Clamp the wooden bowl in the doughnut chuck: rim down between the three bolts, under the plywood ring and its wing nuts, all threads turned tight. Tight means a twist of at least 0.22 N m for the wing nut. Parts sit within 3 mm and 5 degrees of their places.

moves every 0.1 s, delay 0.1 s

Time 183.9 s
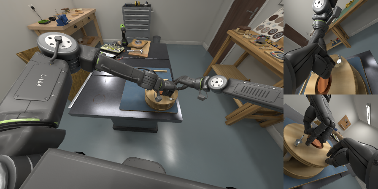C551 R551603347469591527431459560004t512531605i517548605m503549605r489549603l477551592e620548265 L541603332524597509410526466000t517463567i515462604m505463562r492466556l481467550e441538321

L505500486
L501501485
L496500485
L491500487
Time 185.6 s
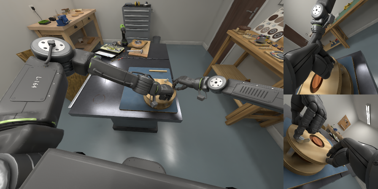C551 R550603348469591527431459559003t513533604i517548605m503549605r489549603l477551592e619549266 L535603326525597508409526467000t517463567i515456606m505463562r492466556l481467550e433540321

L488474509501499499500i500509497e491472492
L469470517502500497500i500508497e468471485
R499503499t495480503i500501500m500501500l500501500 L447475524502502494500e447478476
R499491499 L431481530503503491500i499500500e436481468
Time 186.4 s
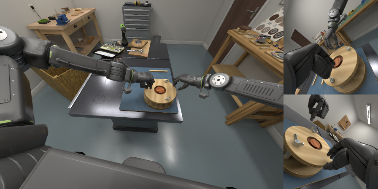C551 R551599347470592526431460560026t509512606i517551605m503550605r489551603l477552592e620545264 L510591338535593512412537471000t517463567i515462604m505463562r492466556l481467550e410527306

R485485517488504487500t504511498i500503500m500503500r500504500l500504500 L441488526503502492500i499498501e468502474
R477496528481506481500t503508499i500502500m500502500r500502500l500502500e447455548 L434489528503503492500i500499500e461518473
R473504534478508477500t501500499i500504500m500504500r500504500l500504500e437467555 L427490530503504492500e459529472
R473507533479508477500t501500500i500502500m500502500r500502500l500502500e436483551 L424491531502504492500e463535474
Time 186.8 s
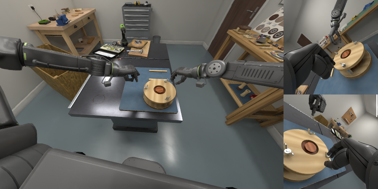C551 R546594354485598511429481567017t512524605i517553605m503553605r489554603l477556592e605528278 L488586349546587514416548475000t517463567i515462604m505463562r492466556l481467550e395528295

R479508525484507481500t500498500i500503500m500503500r500503500l500503500e446493540 L432491528502503493500e472535480
R486509516489505487500 L444492522502502494500i499500500e481530486
R493507508 L464494514502501496500e490520493
R498504502498501497500t500499500 L482496506i500499501e496511498
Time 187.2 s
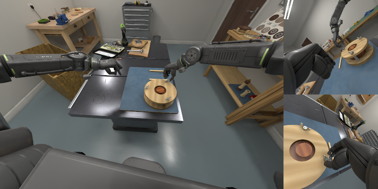C551 R540596361506600493433509574021t512522605i517557605m503557605r489557603l477559592e591526288 L467583357554583514420556479000t517463567i515462604m505463562r492466556l481467550e388538288

Li500498501
hold
hold
hold
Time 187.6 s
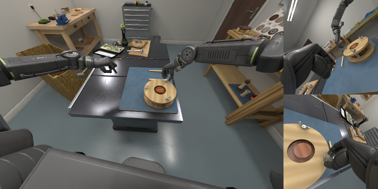C551 R540597362507599492433511574022t512522605i517557605m503557605r489557603l477559592e590526289 L464583359555582515420557480000t517463567i515460605m505463562r492466556l481467550e387539288

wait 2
R503500498 L502499498
hold
L502498498
hold
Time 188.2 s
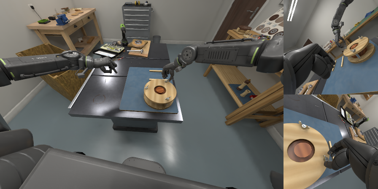C551 R540597361507599492433511574022t512522605i517557605m503557605r489557603l477559592e590526289 L464583359555582515420557480000t517463567i515460605m505463562r492466556l481467550e387539288

hold
hold
R500488499
R500479496500501500500
R498478479500507500500e507482487
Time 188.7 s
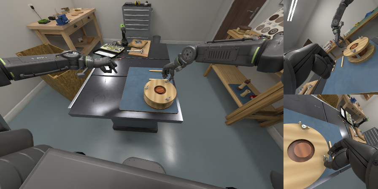C551 R540595361507599492433511574022t512522605i517557605m503557605r489557603l477559592e590525288 L464583359555582515420557480000t517463567i515460605m505463562r492466556l481467550e387539288

R494486460500514500500e513476479
R491497442500519500500e517475475 L501499498
R490505433500522500500e517480476 L501499498500500500500
R489509433500522500500e518492481
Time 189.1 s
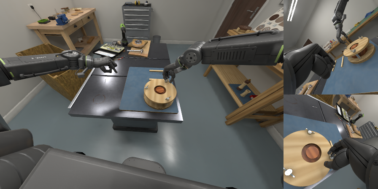C551 R537592346506599491448511585022t512522605i517557605m503557605r489557603l477559592e595516281 L464583359555582515421557480000t517463567i515460605m505463562r492466556l481467550e387539288

R490511438500521500500e520505487
R492510453500516501500e514510494
R495510468500511501500e509509498
R498507483
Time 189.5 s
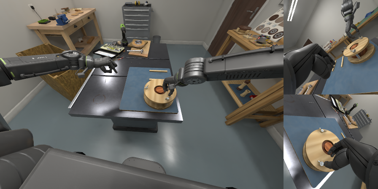C551 R534596329504599491466510594022t512522605i517557605m503557605r489557603l477559592e600518277 L464583359555582514421557480000t517463567i515460605m505463562r492466556l481467550e387539288

R499504492
hold
hold
hold
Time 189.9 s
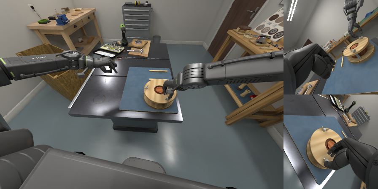C551 R534597328503599490468510594022t512522605i517557605m503557605r489557603l477559592e601518277 L464583359555582514421557480000t517463567i515460605m505463562r492466556l481467550e387539288

R501508499t500501500r500498500l500498500
R501516499t501506499i500497500m500498500
R501518499t500502500i500498500
R501514499t501507498i500497499m500498499r500495500l500495500
R501508499500503500500t502520493i500490497m500494498r500495500l500494500
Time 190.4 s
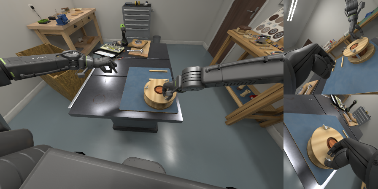C551 R534601328503599490468511594017t513525604i517555605m503555605r489555603l477557592e601521279 L464583359555582514421557480000t517463567i515460605m505463562r492466556l481467550e387539288

R500503499500508500500t500503500i500496500m500495500r500495499
R500500500500515500500t499493502r500494499l500494500
R500500501500522500500i500500502m500502501r500494500l500494500e490498508
R501500502500533500500i500497501l500494500
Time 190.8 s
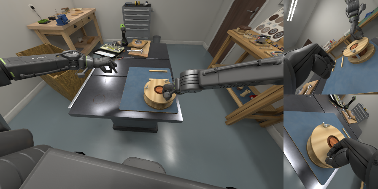C551 R534602328502599490478511597010t513528604i517550605m503552605r489548602l477549592e599522281 L464583359555582514421557480000t517463567i515460605m505463562r492466556l481467550e387539288

R502500503500543500500t500498500i500495500r501500500l500495500
R503500503500553500500i500494500r501500499e469497520
R503500503500560499500t501509498i500494498m500497499r500497499l500501499e458490521
R504500502501563499500t503526490i499488494m500492497r500496498e446478518
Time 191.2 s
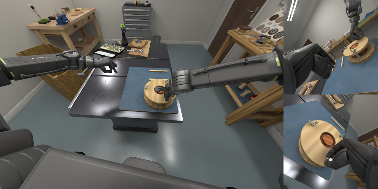C551 R534603329497599489527512596012t513524604i518545606m503554605r490549603l476544592e590520286 L464583359555582514421557480000t517463567i515460605m505463562r492466556l481467550e387539288

R505499502501564499500t505538479i499482489m500488495r501494497l500501500e447480515
R506499501501561499500t506537476i499480488m501489495r501493497e449482511
R506498500500558499500i499478487m501488495r501495498e457490509
R506498499500551499500i499477486l501499500e461490506
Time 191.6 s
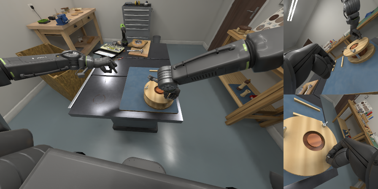C551 R536603331491599494583511555000t514534602i517543604m504550604r490545601l476545592e574514290 L464583359555582514421557480000t517463567i515460605m505463562r492466556l481467550e388539288

R505499499500545500500t504532480i499477487r500497499e469495505
R504499498500539500500t504533479i498477486l500499500e473495503
R504499498500533500500t504532480i498477487e479498503
R503499498500528500500t502526486i499481490m500492496r500499500
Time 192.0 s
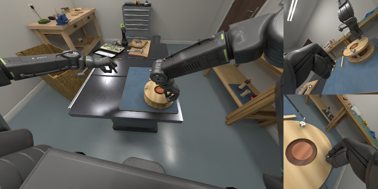C551 R537603331489599499599511506000t514533603i517543605m503549605r490544601l477544592e564512291 L465583359555582514421557480000t517463567i515460605m505463562r492466556l481467550e387539288

R502499498500523500500t502525487i498482490
R502499498500516500500
Rt503527485i499481489m501492496r500498499
Rt504531481i498480488m501491495r500497499
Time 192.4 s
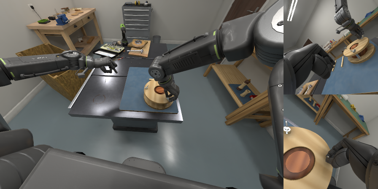C551 R538603331490599501598510481001t513532603i518542604m503549604r490545602l477544592e563513292 L464583359555582514421557480000t517463567i515460605m505463562r492466556l481467550e387539288

Rt502526487i498483491m501493497r500498499
Rt503529483i499481489m501492496
Rt504533480i498479487m501490496r501497499
Rt501518492i499489495m500495498r500498500
Rt500499500i501500500m499500500r499500500
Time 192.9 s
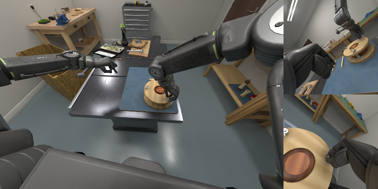C551 R538603331490599501597510480001t514533603i518543605m504549605r489545602l477544592e563513292 L464583359555582514421557480000t517463567i515460605m505463562r492466556l481467550e387539288

Rt500499500i500501500m499501500r500501500l500501500
Rt500499500i500501500m500502500r500502500l500502500
Rt500499500i500502500m500502500r500503500l500503500
Rt500498500i500502500m500502500r500503500l500504500
